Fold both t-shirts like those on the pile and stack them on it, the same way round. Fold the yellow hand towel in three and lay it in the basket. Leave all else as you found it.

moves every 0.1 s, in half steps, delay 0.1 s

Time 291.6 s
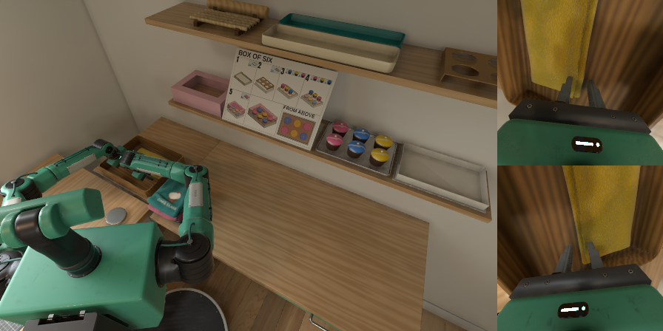C548 R369764467517594529547466581031e445702412 L331764489517594529453534419030e281691390

R494494481487500508500 L494494481487500508500
R494488485489500507500 L497488484489500507500
R497482489492500506500e499490502 L497482489492500506505
R497474491494500504500 L499474491492500504500
R499468491494500504500 L497468491494500504500
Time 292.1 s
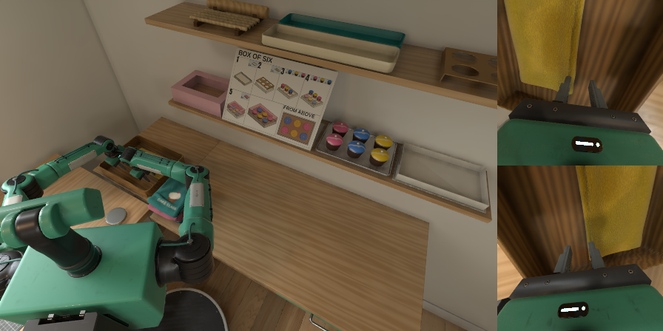C548 R367762463511598519549479584034e445702412 L329762486511598519451522416035e283689392

R499462491 L497462491
R500460494497500501503 L498458493497500503500
R500458494 L500456494
R500458494500500500504 L500458494498500499503
R501456492 L498456493500500500500
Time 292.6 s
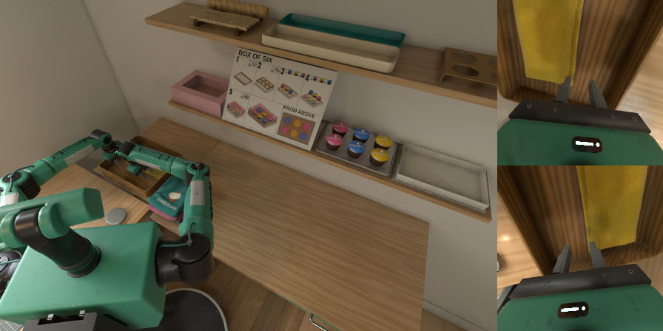C548 R366753462509598515550482585037e446698413 L328753484509598515451517415035e282684392

R500450494 L498450493e499476502
R500446494 L501446492e499474502
R502448494 L501448492e498476499
R502468494 L502466494
L503484499500500500503
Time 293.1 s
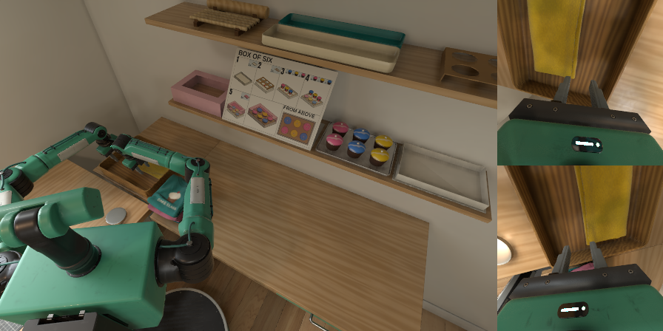C548 R366741461509598516550482585039e446692414 L327741483509598515451517415038e280678391

hold
hold
L501498496
hold
hold
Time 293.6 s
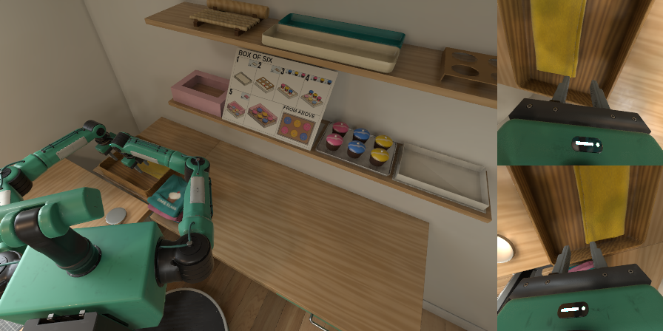C548 R365739461509598515550482585039e446691414 L327739483509598515451517415041e280677391

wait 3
R503496497
R505496497 L505496497
hold
L503496497
hold
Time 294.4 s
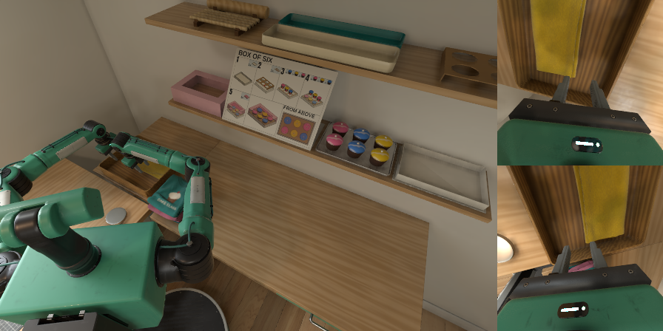C548 R366739461509598515550482585039e447691414 L327739483509598515451517415041e280677391

hold
R503480492497498501509 L503484492500498500507
R507462485497496501516 L503468486498494499515
R511446480497494501500 L504456480498492499500
R515442475498494499508 L506452477497492501508
